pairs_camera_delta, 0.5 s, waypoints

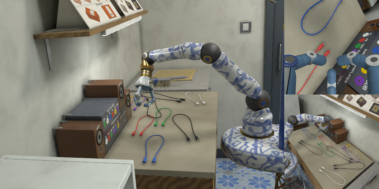R -5 57 1617, -15 96 -22, -98 -18 -9, 23, tips 0 -20 133, 17 10 132, -17 10 132. Base. Camera 687, -8 -95 -30

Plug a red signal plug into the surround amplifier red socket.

position x=+6 y=+61 z=+19 grip=+1 thumb thumb_x=+0 thumb_y=+0 thumb_z=+0 index index_x=+0 index_y=+0 index_z=+0 middle middle_x=+0 middle_y=+0 middle_z=+0 | base forward=+0 left=+0 turn_left=+0.0
